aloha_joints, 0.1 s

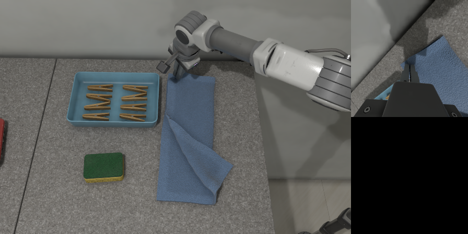R joints 65 82 -43 35 39 58 97, 156 -732 33, -9 -26 -96, 5 96 -27, 3. Torso joints 368. Camera 669 -232 884, -39 -39 -83, -71 70 1
[1.135, 1.423, -0.756, 0.610, 0.672, 1.013, 1.698, 0.03, 0.368]

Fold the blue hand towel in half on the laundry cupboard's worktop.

[1.132, 1.424, -0.756, 0.618, 0.679, 0.962, 1.699, 0.25, 0.368]
